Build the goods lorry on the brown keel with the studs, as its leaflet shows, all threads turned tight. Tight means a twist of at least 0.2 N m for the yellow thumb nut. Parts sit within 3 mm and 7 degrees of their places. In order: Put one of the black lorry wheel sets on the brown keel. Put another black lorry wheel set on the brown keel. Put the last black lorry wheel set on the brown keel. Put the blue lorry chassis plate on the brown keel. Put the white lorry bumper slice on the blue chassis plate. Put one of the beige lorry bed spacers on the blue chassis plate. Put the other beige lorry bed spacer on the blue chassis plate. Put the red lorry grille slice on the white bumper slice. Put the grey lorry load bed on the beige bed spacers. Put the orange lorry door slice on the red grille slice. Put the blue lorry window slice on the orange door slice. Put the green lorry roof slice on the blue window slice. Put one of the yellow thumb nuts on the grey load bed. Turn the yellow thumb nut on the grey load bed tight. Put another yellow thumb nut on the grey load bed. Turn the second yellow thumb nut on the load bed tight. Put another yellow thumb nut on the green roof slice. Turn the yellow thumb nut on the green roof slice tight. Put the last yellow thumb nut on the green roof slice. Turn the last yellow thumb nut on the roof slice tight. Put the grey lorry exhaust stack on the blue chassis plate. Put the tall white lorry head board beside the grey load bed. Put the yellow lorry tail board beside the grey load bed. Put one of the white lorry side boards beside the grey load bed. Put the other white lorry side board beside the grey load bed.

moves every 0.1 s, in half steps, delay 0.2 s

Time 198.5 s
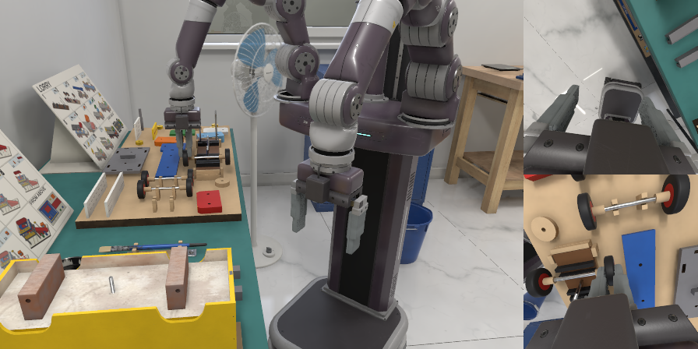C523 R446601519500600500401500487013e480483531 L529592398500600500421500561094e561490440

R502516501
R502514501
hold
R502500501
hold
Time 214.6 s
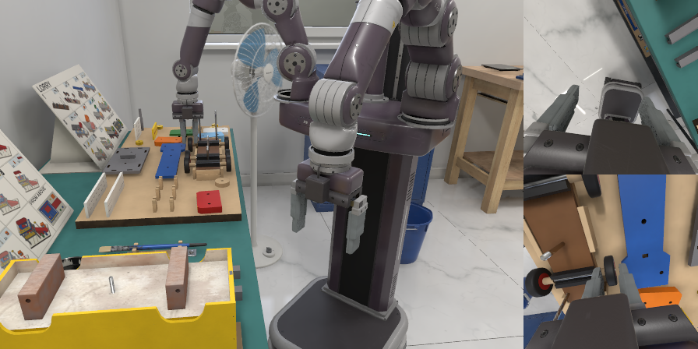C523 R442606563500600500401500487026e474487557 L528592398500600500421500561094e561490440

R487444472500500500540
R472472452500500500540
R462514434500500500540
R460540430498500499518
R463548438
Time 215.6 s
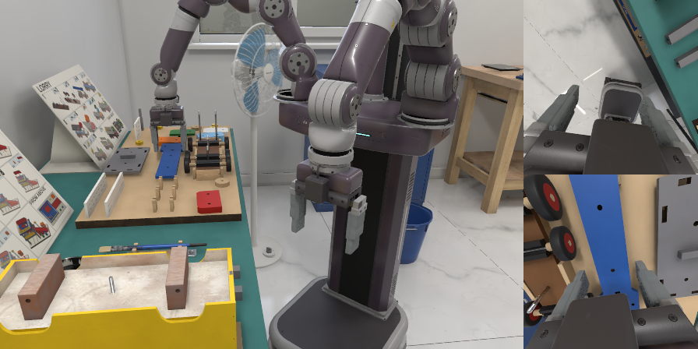C523 R430606544501600500401501487074e468491545 L528592398500600500421500561094e561490440

hold
hold
R502512501
R502524501
R503528499
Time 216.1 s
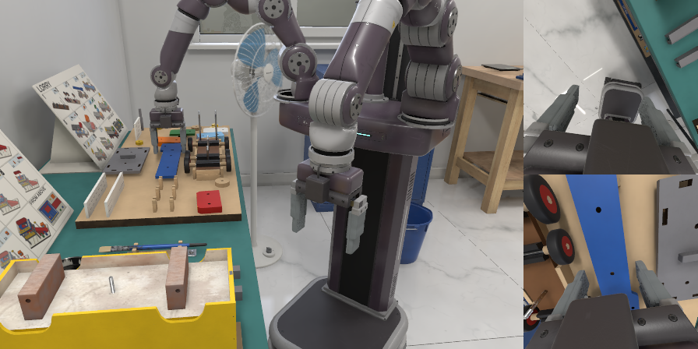C523 R429608544500600500401500487074e467492545 L528592398500600500421500561094e561490440

R503522499
R502512501
hold
hold
R503496499502502501473
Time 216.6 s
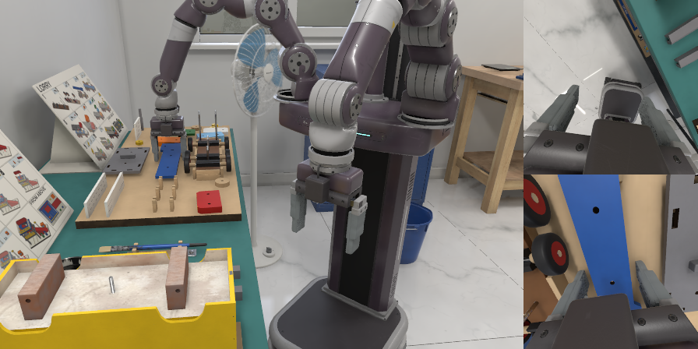C523 R429613544500600500401500487074e465496545 L528592398500600500421500561094e561490440

hold
R502498501
hold
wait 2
R502480501
R503460499
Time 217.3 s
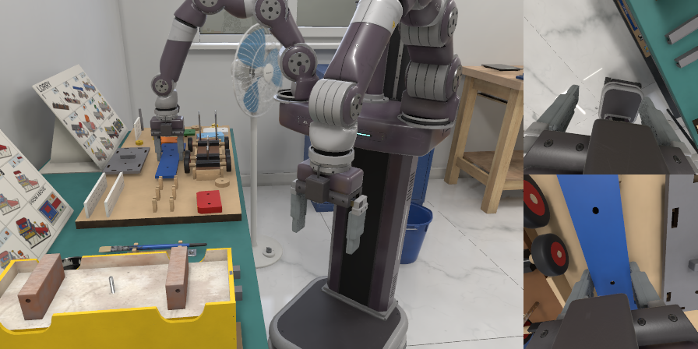C523 R429613544500600500401500488056e465496544 L528592398500600500421500561094e561490440

R504434500
R504416502
R502406501
R504406500
R514406502
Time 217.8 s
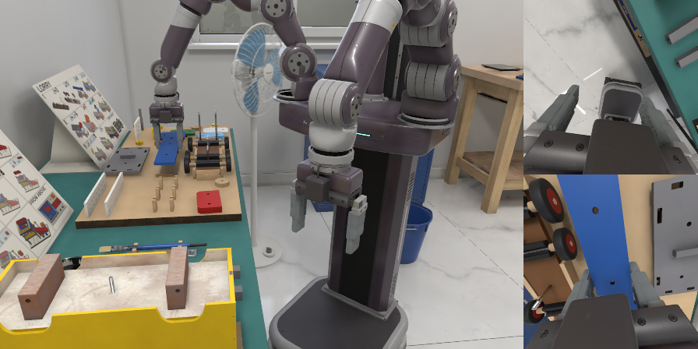C523 R429601544499600500401499488056e471487545 L528592398500600500421500561094e561490440

R532414506
R563436512
R589460517
R603484520
R602500519
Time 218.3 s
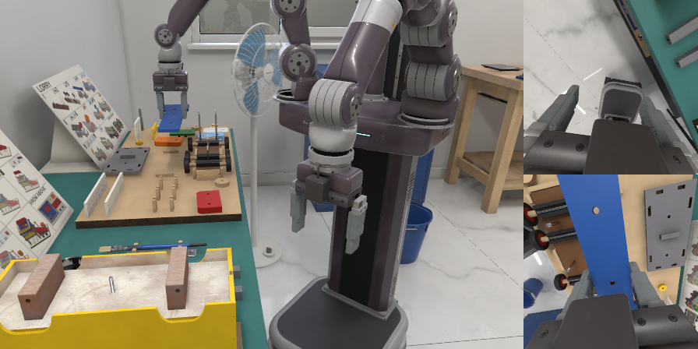C523 R436579545499600500401499488056e487473546 L528592398500600500421500561094e561490440

R577510514
R547514509
R522510504
hold
hold
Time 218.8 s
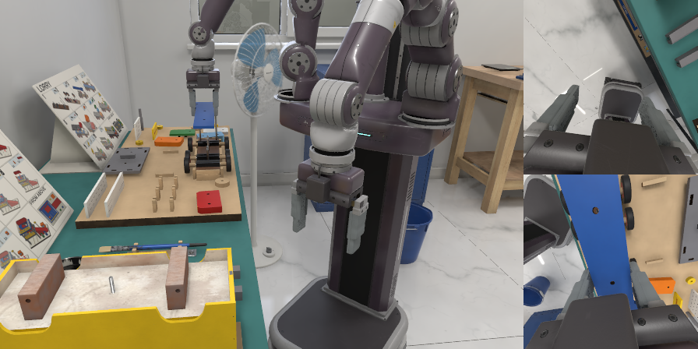C523 R458579549500600500401500488056e502468547 L529592398500600500421500561094e561490440

hold
hold
R501506503
R501514503
R502516501
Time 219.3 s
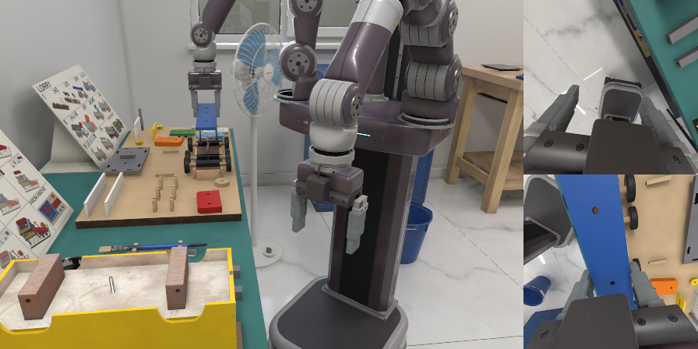C523 R458580549500600500401500488056e502468547 L529592398500600500421500561094e561490440

R502514501499500502500
hold
hold
hold
hold
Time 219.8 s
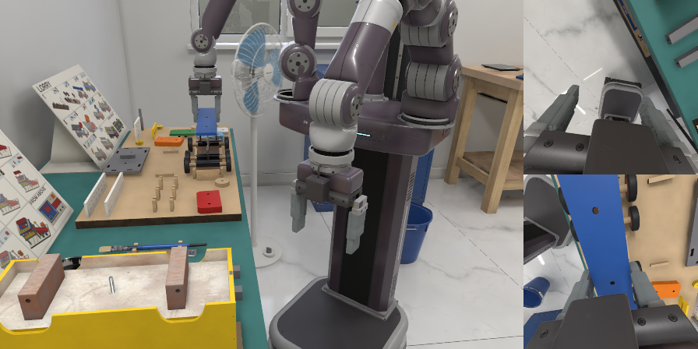C523 R458584549500600500401500488056e499470548 L528592398500600500421500561094e561490440

hold
R501506503
R501510503
R500508500
R502502496
R503500499
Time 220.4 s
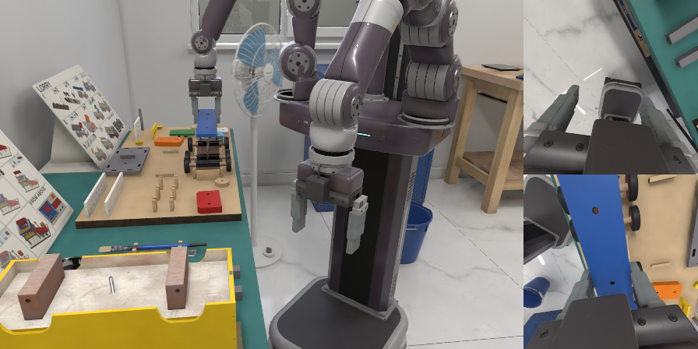C523 R458585549500600500401500488056e498470548 L529592398500600500421500561094e561490440

R503500504
R504500502
R505498498
R504498500
R502500505
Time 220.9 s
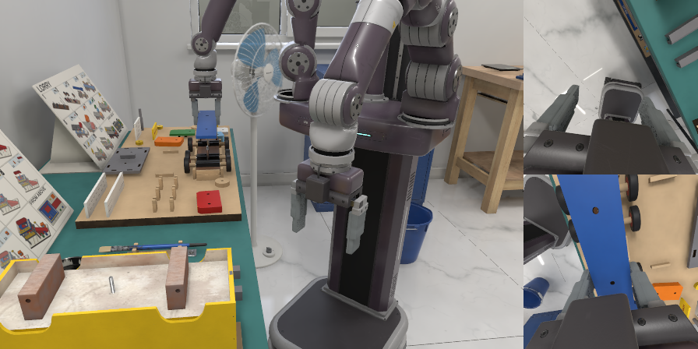C523 R458586549500600500401500488056e497471548 L529592398500600500421500561094e561490440

R501502503
hold
hold
hold
hold
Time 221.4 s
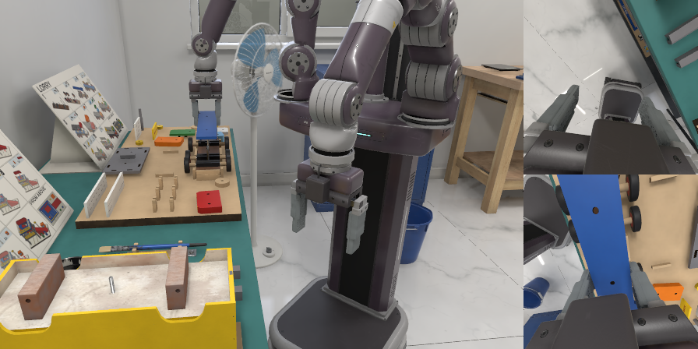C523 R458586549500600500401500488056e497471548 L528592398500600500421500561094e561490440

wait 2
R502508501
R502518501
R502530501
R502536501
R502532501
R502524501
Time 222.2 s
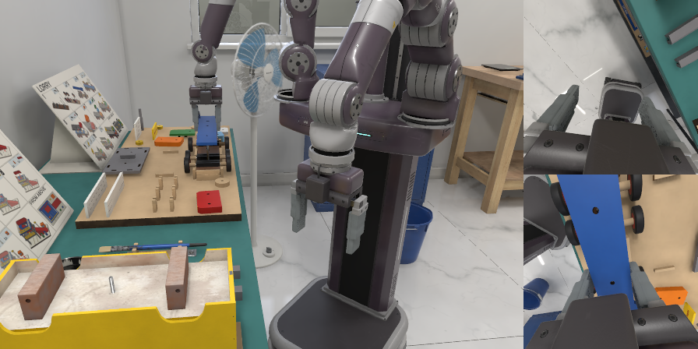C523 R458592549500600500401500488056e493473548 L529592398500600500421500561094e561490440

R502516501
R502512501
hold
hold
hold
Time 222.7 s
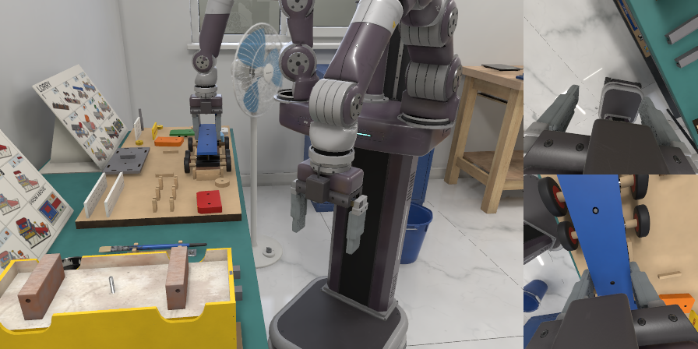C523 R458598549500600500401500488056e488477548 L528592398500600500421500561094e561490440

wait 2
R500504500
R500510500
R504508500
R506502501
R504502500
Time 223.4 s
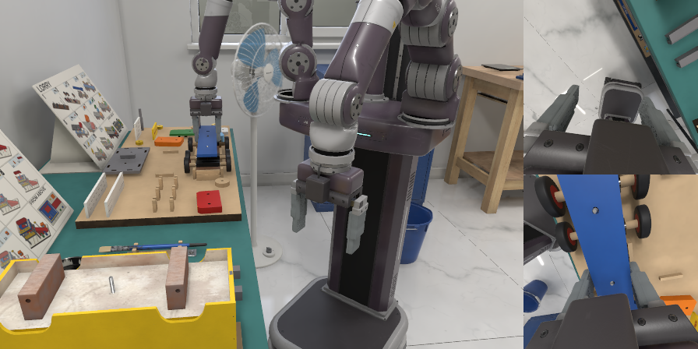C523 R458599549500600500401500488056e487478548 L529592398500600500421500561094e561490440

R500502500
R500506500
R502512501
R504518502
R502522501
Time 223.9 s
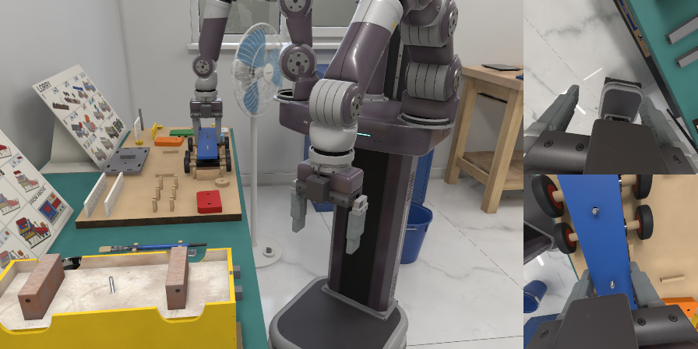C523 R458601549500600500401500488056e486479548 L528592398500600500421500561094e561490440

R502520501
R502512501
hold
R502500501
hold
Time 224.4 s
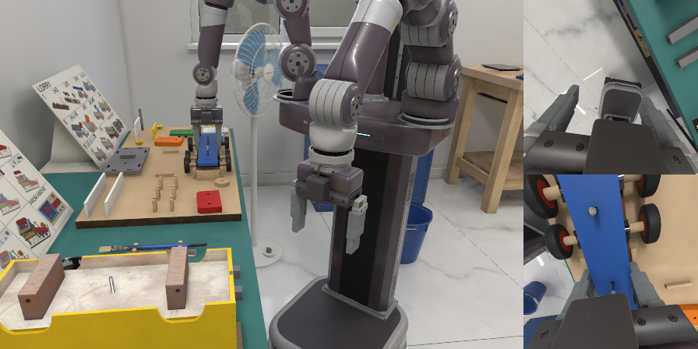C523 R458606549500600500401500488056e482483548 L528592398500600500421500561094e561490440

hold
R502500501500500500510
hold
hold
hold
hold
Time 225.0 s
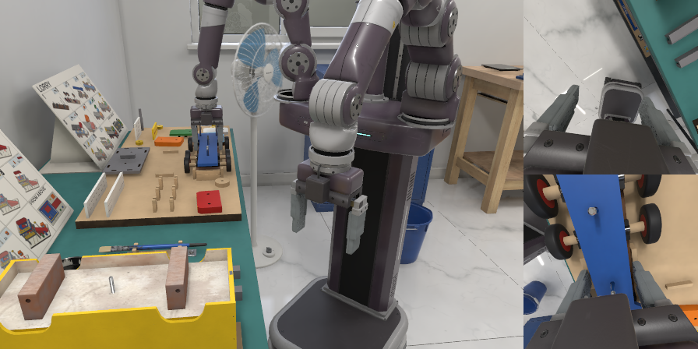C523 R458606549500600500401500488066e481483548 L528592398500600500421500561094e561490440

hold
R502480501
R502460501
R502436501
R504418500
R504408500
R501408503500502500500
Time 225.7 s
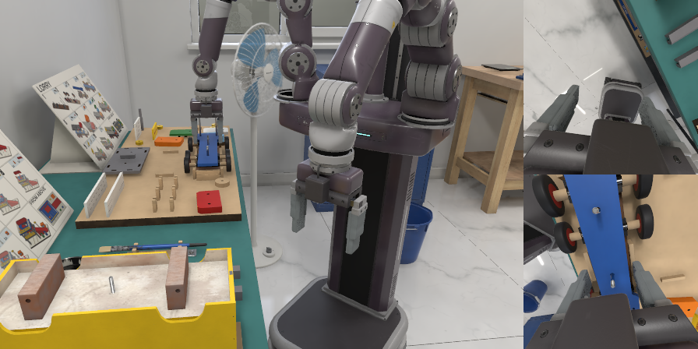C523 R458598549500600500401500488066e487477548 L528592398500600500421500561094e561490440

R500412515498510499500
R499420535499522497497
R497452563501542498500
R496484589501560498500
R495508601501568498500
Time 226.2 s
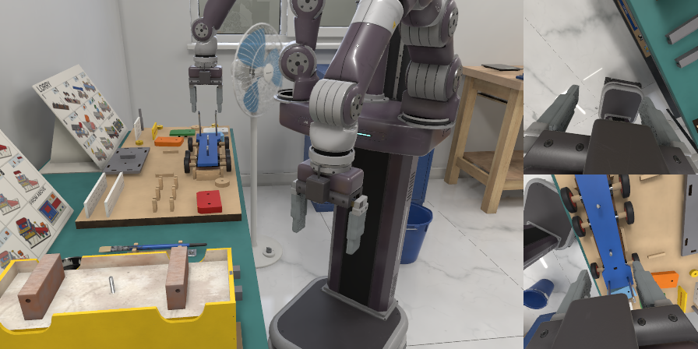C523 R458575552499600499400499496064e505466549 L529592398500600500421500561094e561490440

R495520601501570498500
R495524601503570499500
R496522602503568499500
R496522602502568501500
R496524602502570501500
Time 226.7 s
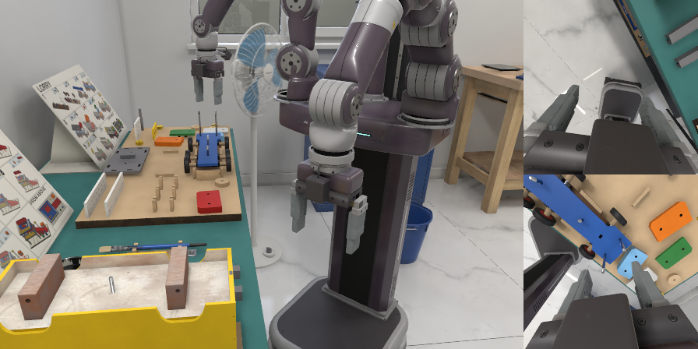C523 R457576577500600499416501554063e500468558 L528592398500600500421500561094e561491440

R496526602503570499500
R495532599503568499500
R497548587503558499500
R497566572502548501500
R499580544504530502500
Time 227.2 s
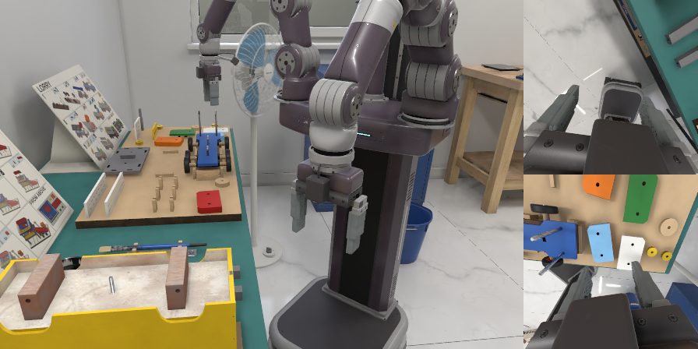C523 R455583603500600499464501593063e492476574 L528592398500600500421500561094e561491440

R502584519504512502500
R502570505
R502548501
R503524499502500501500
hold
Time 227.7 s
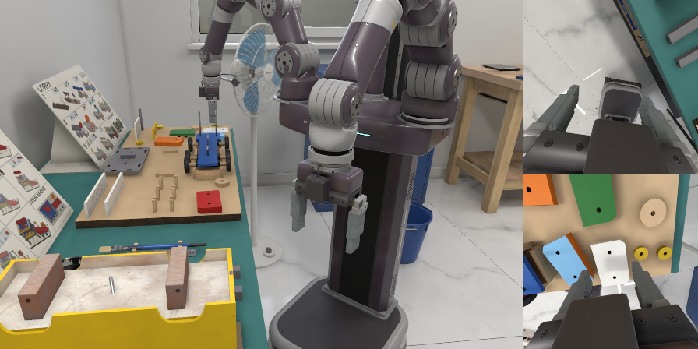C523 R455603614500600499487501599063e484489585 L528592398500600500421500561094e561490440

hold
hold
hold
hold
R502506501
R502514501
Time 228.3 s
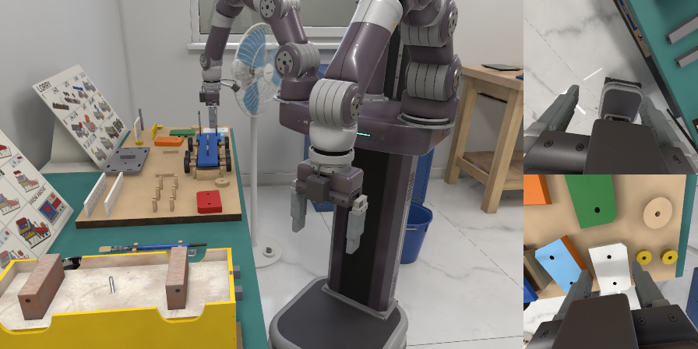C523 R455606614500600500487500599063e483491586 L528592398500600500421500561094e561490440

R502520501
R502520501
R502518501
R503514499
R503506499
